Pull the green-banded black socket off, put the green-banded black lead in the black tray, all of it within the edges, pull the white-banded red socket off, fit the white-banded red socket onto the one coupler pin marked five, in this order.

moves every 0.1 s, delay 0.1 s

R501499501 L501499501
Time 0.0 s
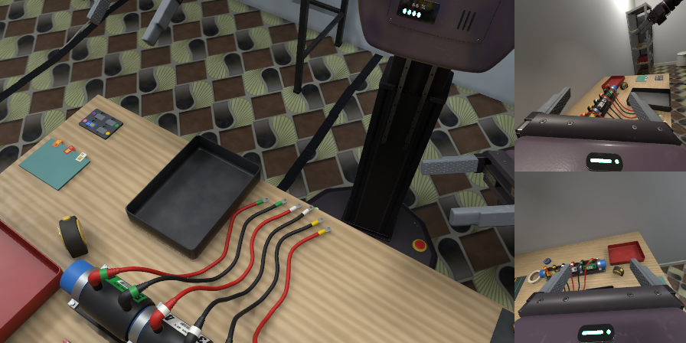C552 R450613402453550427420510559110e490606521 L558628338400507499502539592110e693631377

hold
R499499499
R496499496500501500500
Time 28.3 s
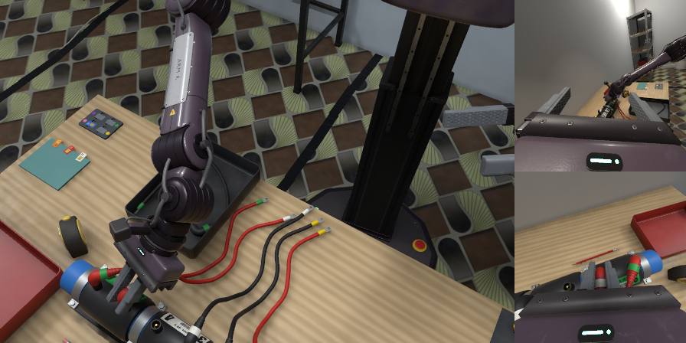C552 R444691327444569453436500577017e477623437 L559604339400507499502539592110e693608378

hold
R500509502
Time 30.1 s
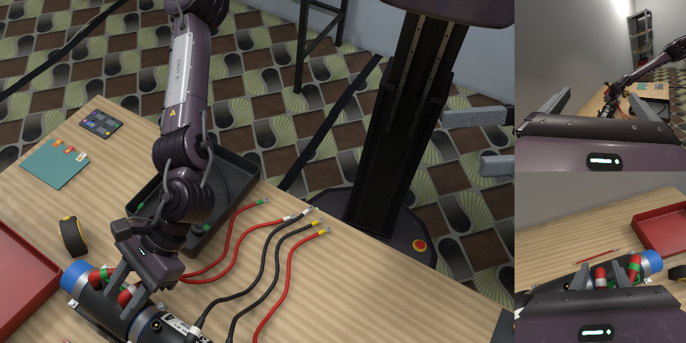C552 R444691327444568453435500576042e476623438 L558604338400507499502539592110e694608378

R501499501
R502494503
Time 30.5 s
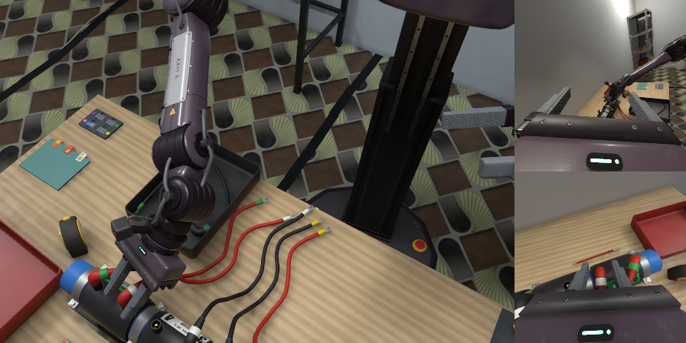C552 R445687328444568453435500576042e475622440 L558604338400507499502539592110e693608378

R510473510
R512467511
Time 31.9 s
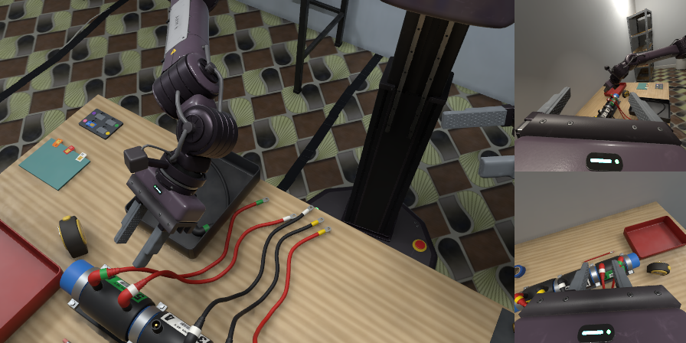C552 R454662335444568453435500576042e473622449 L558604338400507499502539592110e693607378

hold
hold
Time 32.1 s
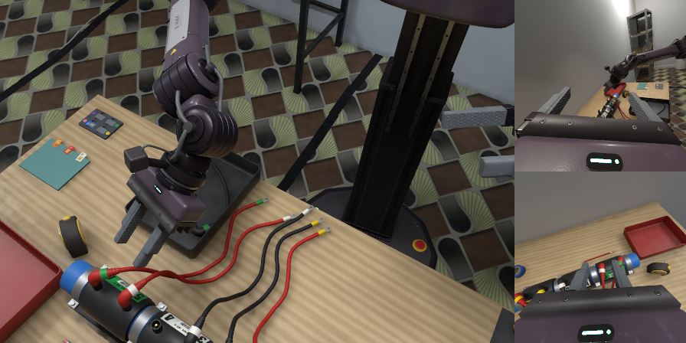C552 R454662335444568453435500576042e473622449 L558604338400507499502539592110e693607378

hold
hold
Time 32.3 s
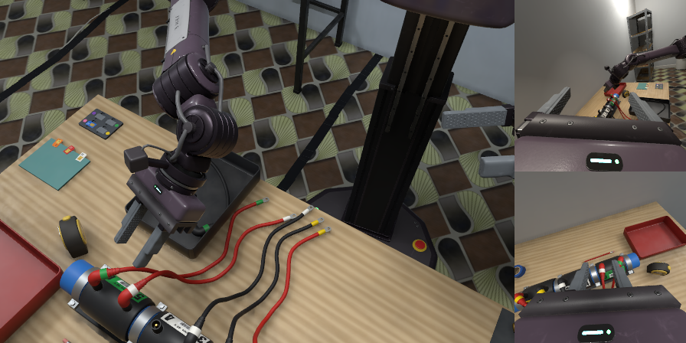C552 R454662335444568453435500576042e473622449 L558604338400507499502539592110e693607378

done
